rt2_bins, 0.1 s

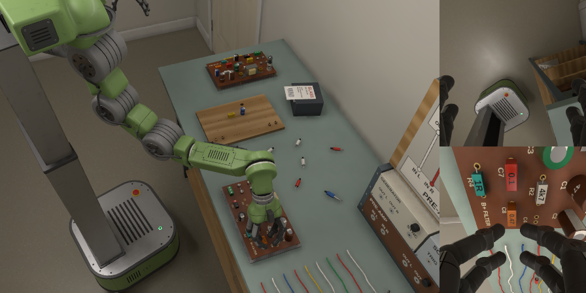R 272 -701 74, -11 -38 -92, 96 -28 0, 16, tips 18 -16 147, 18 16 146, -18 16 147, -18 -16 147. L 441 446 191, 0 0 -100, 80 -60 0, 126, tips 18 74 147, 18 -74 147, -18 -74 147, -18 74 147. Base. Camera -131 -1034 1124, 37 52 -77, 81 -58 -1

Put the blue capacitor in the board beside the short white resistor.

0 133 136 146 129 127 130 215 128 126 129 128 129 128 128 131 128 128 126 128 128 128 128 128 128 128 0 128 128 128 128 128 128 128 128 128 128 128 128 128 128 128
